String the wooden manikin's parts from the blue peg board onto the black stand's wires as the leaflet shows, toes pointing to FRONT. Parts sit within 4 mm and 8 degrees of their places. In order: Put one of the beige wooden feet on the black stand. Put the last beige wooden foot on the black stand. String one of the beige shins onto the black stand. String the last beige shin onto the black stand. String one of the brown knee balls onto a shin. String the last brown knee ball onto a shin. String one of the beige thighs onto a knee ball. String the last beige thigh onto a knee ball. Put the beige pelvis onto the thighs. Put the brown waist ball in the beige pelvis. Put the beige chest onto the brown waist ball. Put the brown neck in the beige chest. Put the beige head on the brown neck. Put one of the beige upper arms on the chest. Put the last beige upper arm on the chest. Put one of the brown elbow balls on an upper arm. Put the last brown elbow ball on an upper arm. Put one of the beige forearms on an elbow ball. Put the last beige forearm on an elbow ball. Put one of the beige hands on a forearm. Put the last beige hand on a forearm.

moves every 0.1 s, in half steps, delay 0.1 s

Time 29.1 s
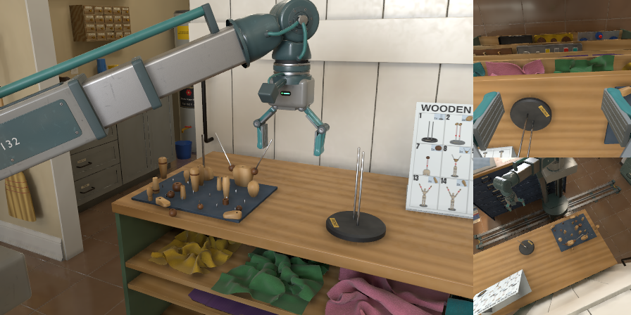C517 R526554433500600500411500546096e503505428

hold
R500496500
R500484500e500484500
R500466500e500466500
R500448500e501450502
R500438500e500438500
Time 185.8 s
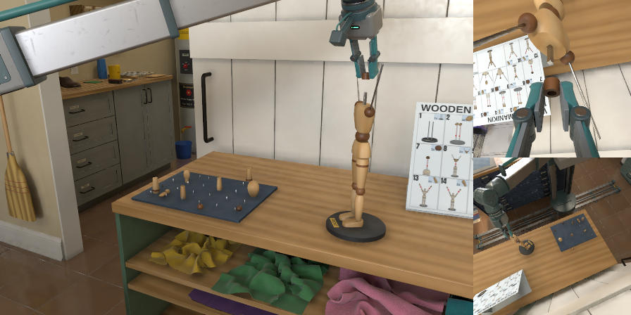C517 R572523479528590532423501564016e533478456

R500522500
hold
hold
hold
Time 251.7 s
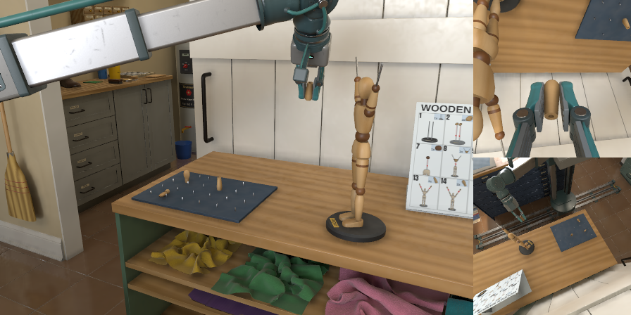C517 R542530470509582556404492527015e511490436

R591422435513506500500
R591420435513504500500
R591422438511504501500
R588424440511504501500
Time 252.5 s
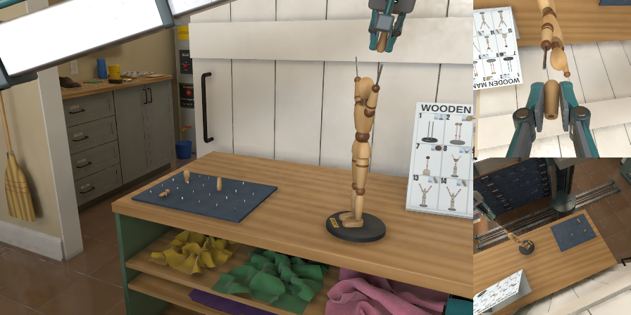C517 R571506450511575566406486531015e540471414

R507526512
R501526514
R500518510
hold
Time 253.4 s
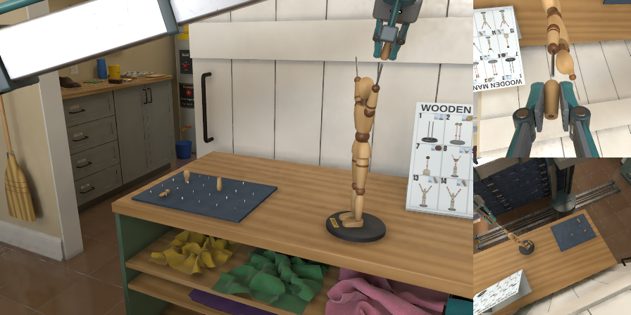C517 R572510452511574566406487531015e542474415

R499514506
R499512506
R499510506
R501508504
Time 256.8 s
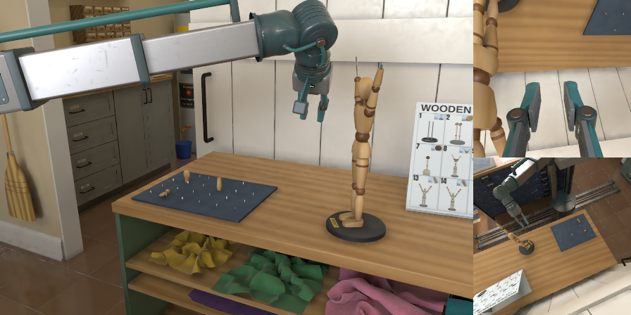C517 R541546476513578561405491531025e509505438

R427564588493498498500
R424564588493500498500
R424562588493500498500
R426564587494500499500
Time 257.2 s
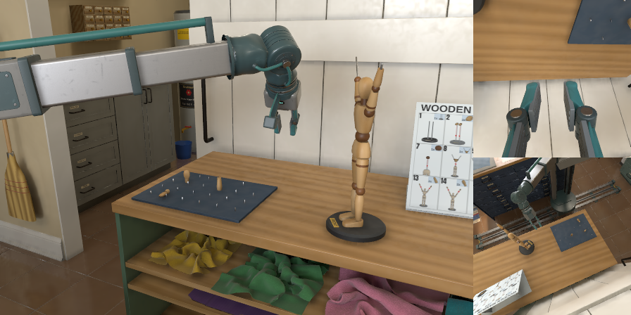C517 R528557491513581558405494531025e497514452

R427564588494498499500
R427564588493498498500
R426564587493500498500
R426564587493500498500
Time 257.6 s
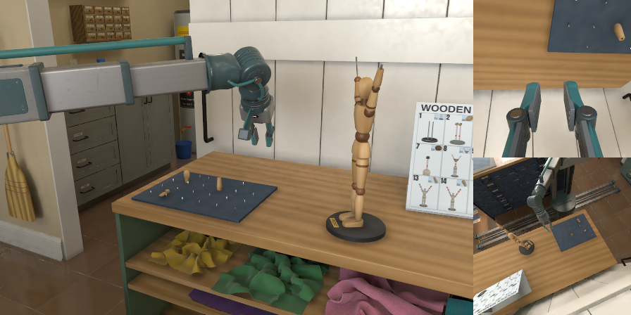C517 R515568507514583555405495530025e484522467

R426564587494500499500
R424564588494498499500
R424564588494498499500
R426562587493498498500
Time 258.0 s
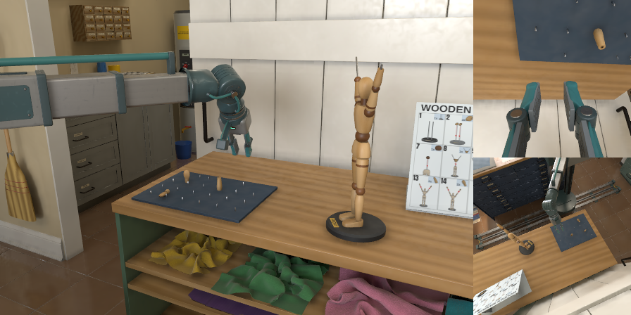C517 R502580522514585551405498531025e472531481

R433558579493500498500
R441554570494500499500
R457552549
R477552529
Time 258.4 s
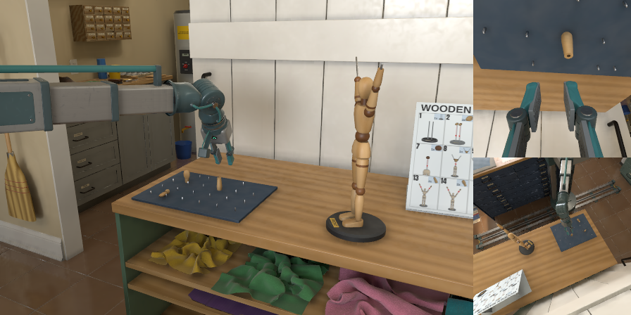C517 R490590536515586548405500530025e461539495

R490544510
R498536504
R498520501
hold
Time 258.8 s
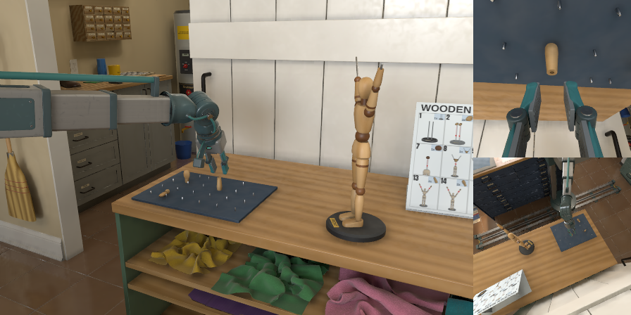C517 R487598540515587548405500530025e459546498

hold
hold
R502510499
R502522499
R499538498499500498500
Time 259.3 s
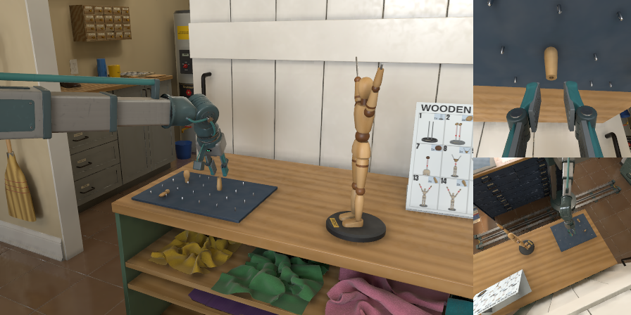C517 R487600540515587548405500530025e459547498

R499546498
R499546498
R500538500
R500526500
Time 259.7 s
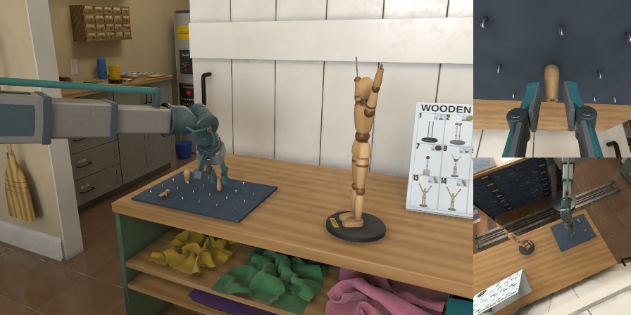C517 R487607540515587547405501530025e458553498

hold
R500504500
hold
R500502500500500500475
hold
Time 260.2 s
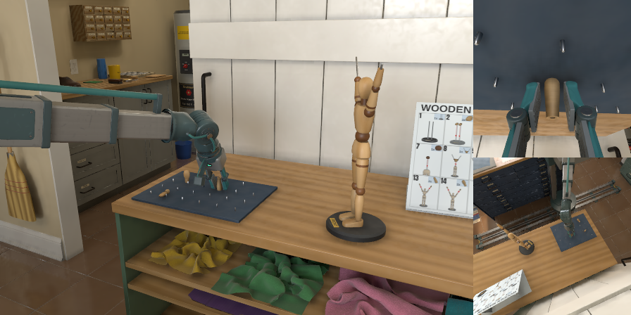C517 R487610540515587547405501530025e459556498

hold
hold
hold
hold
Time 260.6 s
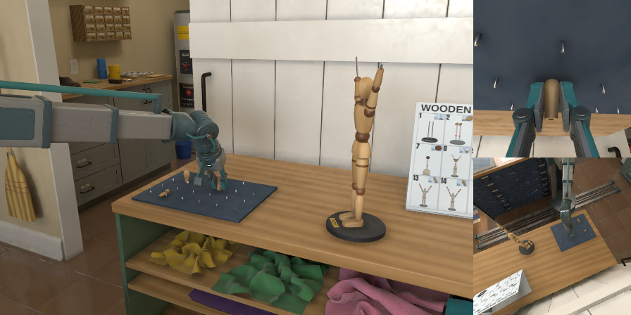C517 R487610540515587547405501530016e459556498

hold
hold
R502484499
R506470498
R521450491497502500500
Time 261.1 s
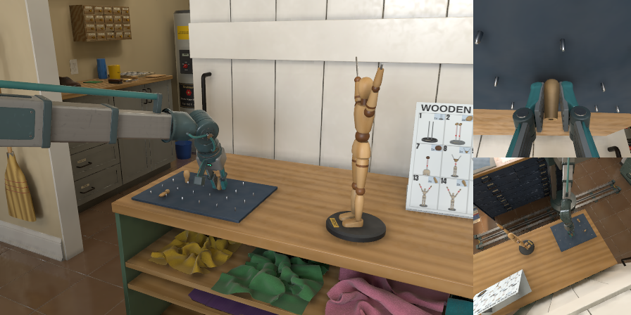C517 R487609540515587547405501530015e459556498

R540438486494502499500
R562422479489504499500
R576410473486504498500
R583402470486506498500
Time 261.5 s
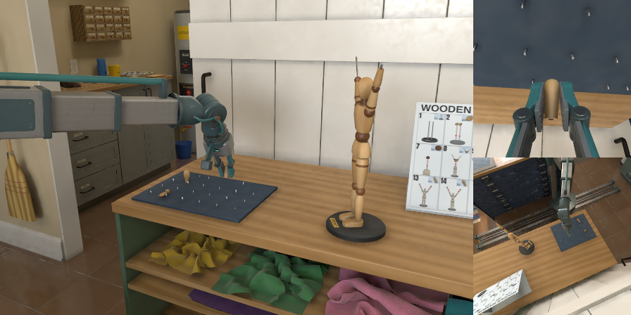C517 R495598537516589543405502531015e463547498

R585398468486506498500
R586398470485506497500
R586398470485506497500
R586398470485506497500
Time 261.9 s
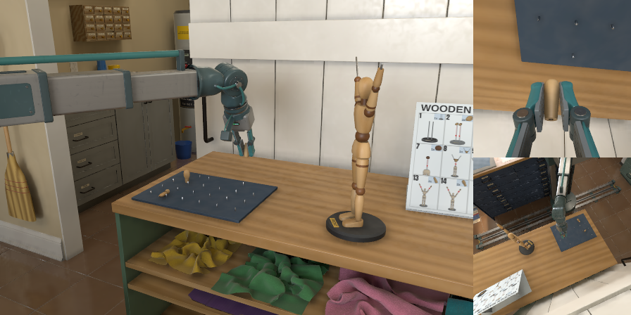C517 R510580532519592535406506534015e476530498

R586398470485506497500
R586398467485506497500
R586398467486506496500
R585398468486506496500
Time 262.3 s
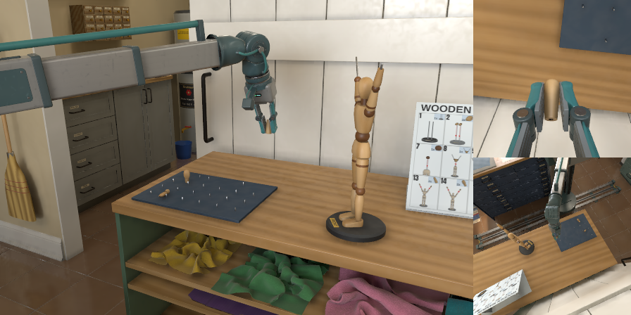C517 R525562526522594526408511537015e489513499

R586396470485508497500
R586398470486508498500
R586398470486506498500
R586398470485506497500
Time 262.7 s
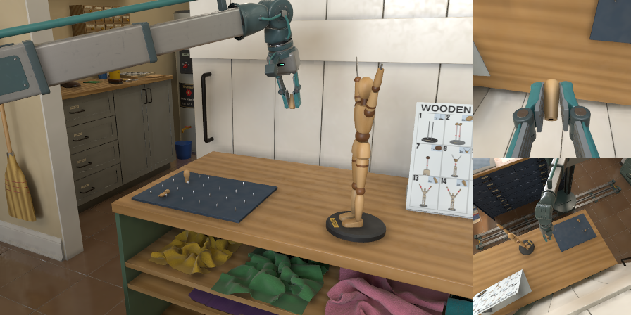C517 R539544521524596517409516539015e502496500

R585398468485506497500
R586396467485506497500
R586398467486506496500
R586398470486506496500
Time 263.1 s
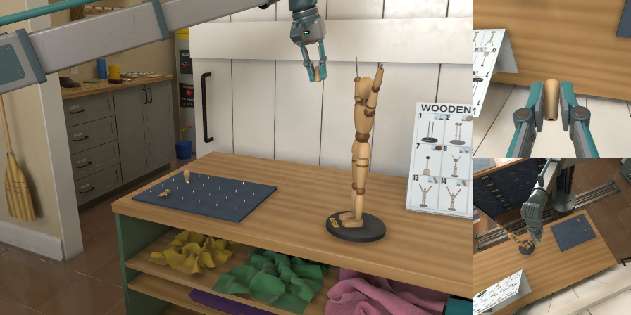C517 R554526515526596507411521541015e516479500

R582400471486506496500
R571412474488506497500
R558434477490504497500
R538470477493502498500
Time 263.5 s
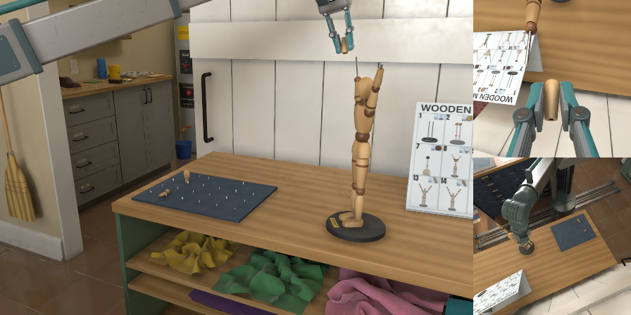C517 R568509510528596499413526542015e529464501

R521504478
R508524481
R503526485
R500518490
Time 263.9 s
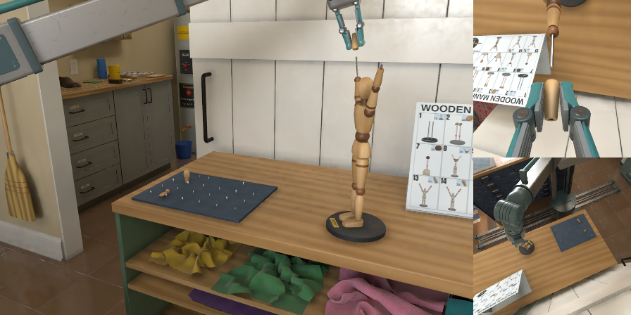C517 R572508507529596497413527542015e534461499

hold
hold
hold
R502506496498502501500
R501512492
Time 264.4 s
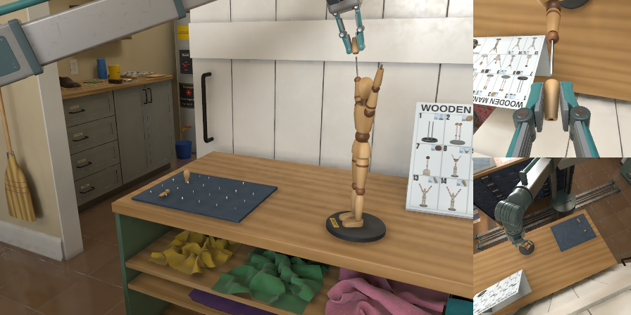C517 R572511506529596497413527542015e534464498

R503514490
R501512492
R501510494
R499510496
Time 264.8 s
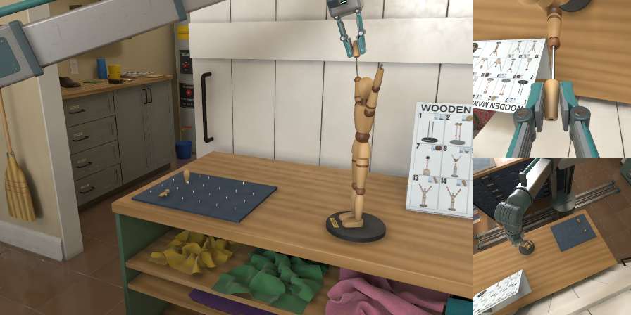C517 R572513504528596496414527542015e534465497

hold
hold
hold
R501512494
R500524487
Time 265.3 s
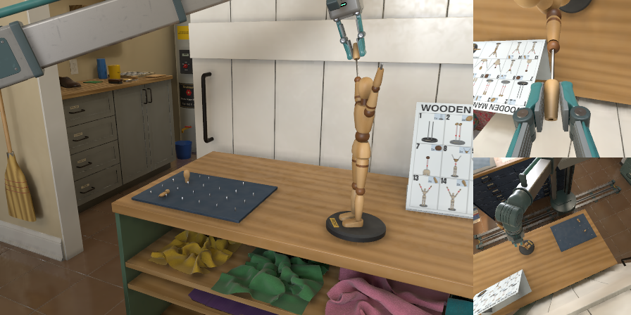C517 R572514504528596496414527542015e534466497

R498540478500498500500
R499548476
R498542478
R499530483500498500510
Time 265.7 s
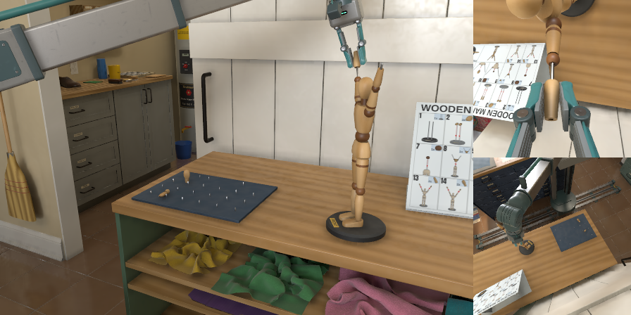C517 R572519501528596496413527542015e534472494

R500516490500500500509
R501508494500500500500
hold
hold
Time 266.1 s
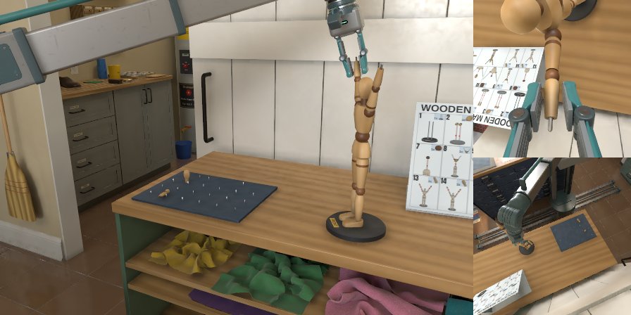C517 R572523499528596496413527541024e533475492

hold
R493482501
R488462502500502500500
R487436503504510499500
R488420502510518500500
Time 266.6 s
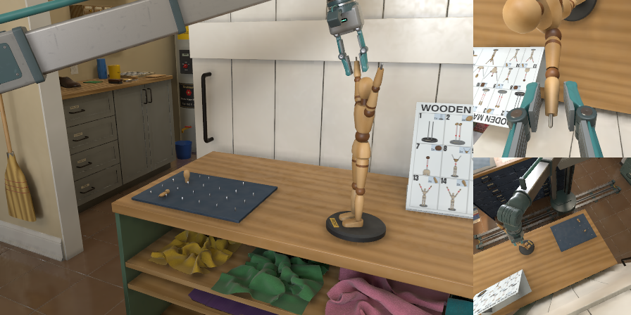C517 R571521499528596496413527542024e533473492

R493410501513530500500
R496410501517538502500
R490420503518542501500
R482440507520544502500
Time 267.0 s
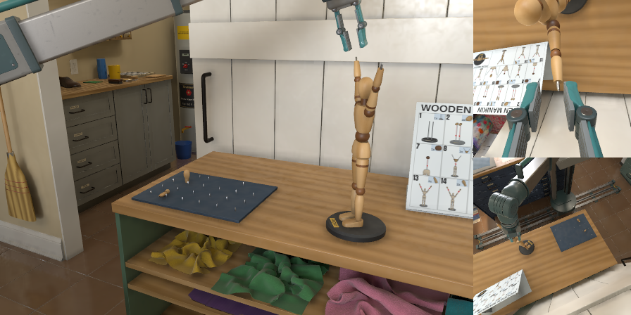C517 R570506499528596498421524556024e532460491

R466466509520544502500
R453494515520544502500
R440520517520542502500
R429538520520544502500
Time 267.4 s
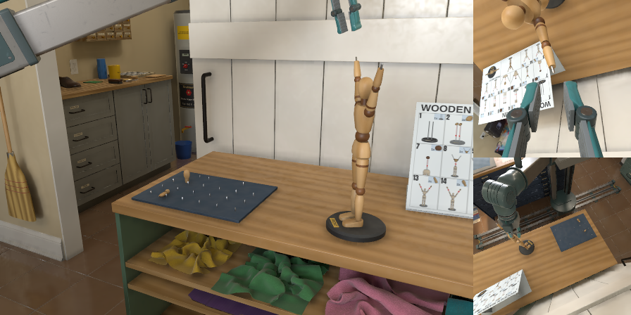C517 R566499500527596502436516575024e528453490

R423550523518544503500
R422556524519544505500
R422558524519542505500
R422558521519544505500
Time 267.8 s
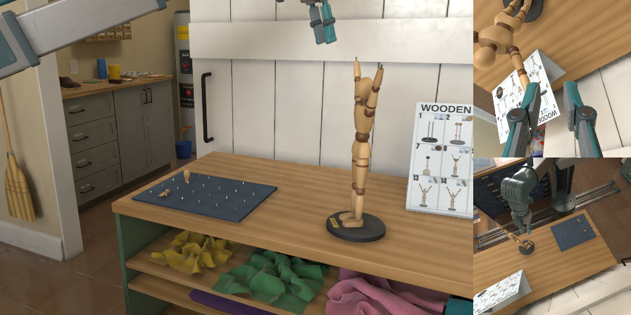C517 R552506504527596507461504592024e515460491

R421556522518544506500
R419556524518544506500
R421556522519542508500
R422556521519544508500
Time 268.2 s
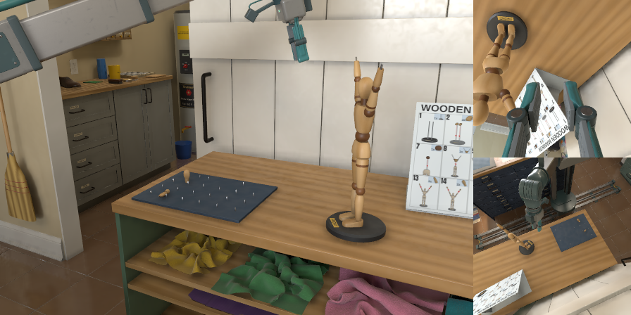C517 R538516508526596510487493599024e502470492

R422556521519544508500
R421556522519544508500
R421556522519542508500
R421556522517542509500
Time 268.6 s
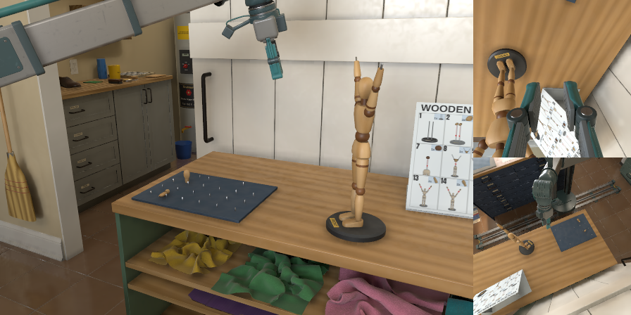C517 R525526512525596515514481597024e489479492

R422556524517542509500
R422556524519544511500
R421554522519544511500
R421556522517544512500
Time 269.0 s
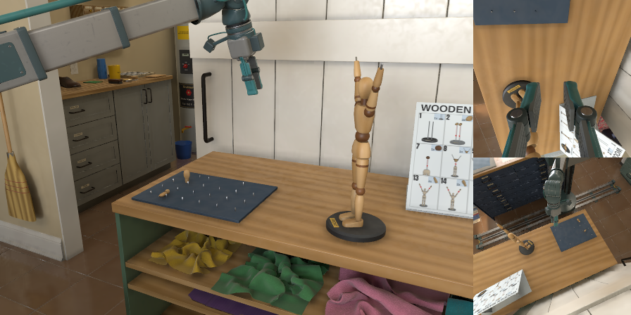C517 R511536516524595519539473588024e476488493

R422556521517542512500
R422556521517542512500
R421556522518542513500
R421556522518544513500
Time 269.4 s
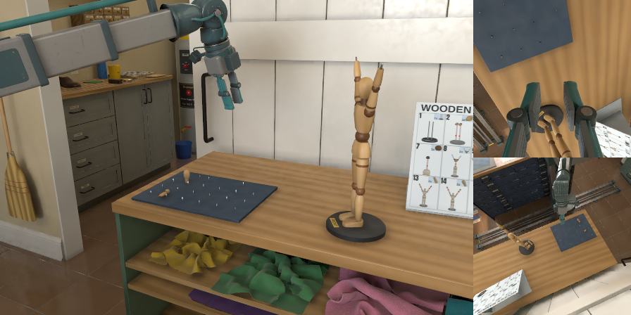C517 R497546520523595523562468571024e463497493

R421554522518544513500
R422556521517542515500
R422556521517542515500
R421556522517542515500
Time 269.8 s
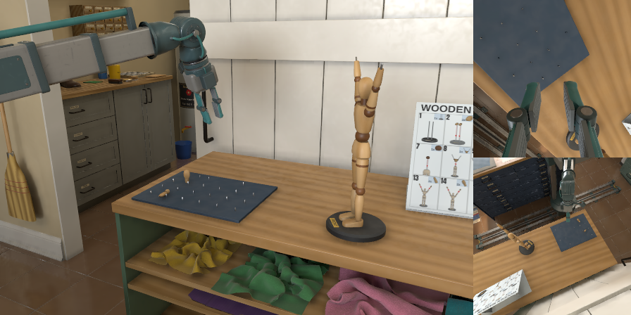C517 R483556523522594527581467548024e451507494

R421556522517542515500
R421554522517542515500
R422556521515542516500
R421556522517542518500
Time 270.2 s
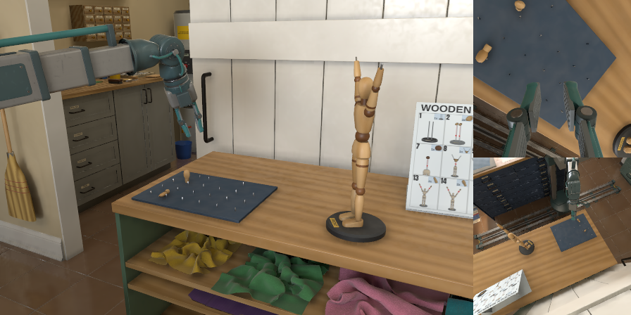C517 R469566527521593531593471523024e438516494

R422556521517542518500
R427558520517542518500
R438564516515542519500
R453572515515540519500
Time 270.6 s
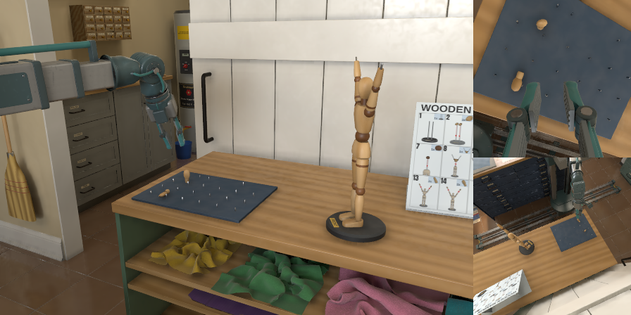C517 R457574531520592534598479499024e426525494

R471580508515540519500
R484586505515538519500
R494578502512534516500
R498566501510526513500
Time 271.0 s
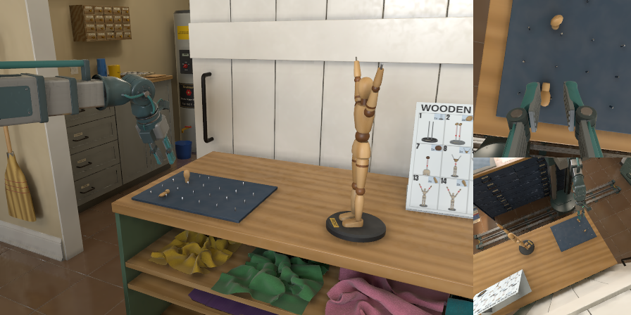C517 R449589533519591538595493470024e421536494

R500548500506516508500
R499536498
R499522498
R500510500
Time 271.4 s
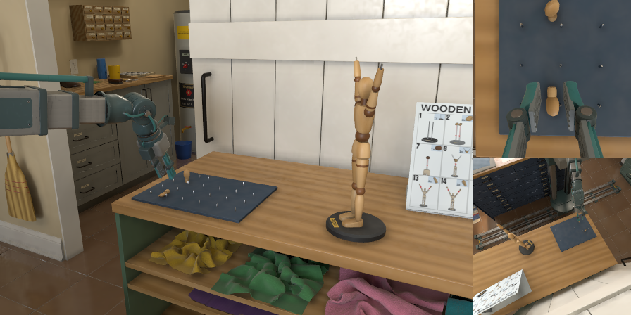C517 R449599533518590540591500459024e421545493

hold
hold
hold
R500516500502500499500
R498534501
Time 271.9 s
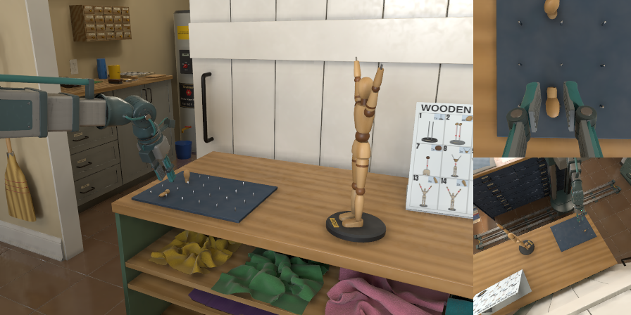C517 R449600533518590540591500459024e421546493

R498550501
R498552501
R500538500
R499522498
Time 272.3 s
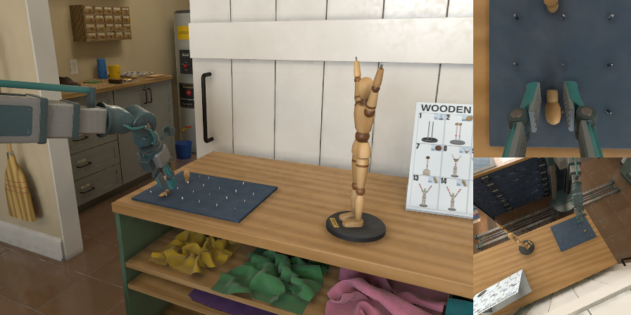C517 R449607533519590540591500459024e421552493

hold
hold
R500500500500500500476
hold
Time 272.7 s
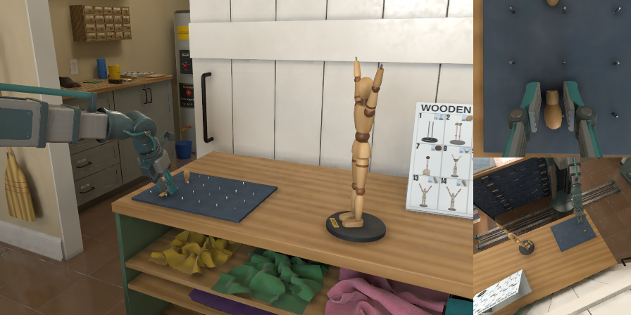C517 R449610533519589541591500459024e421554493

hold
hold
hold
hold
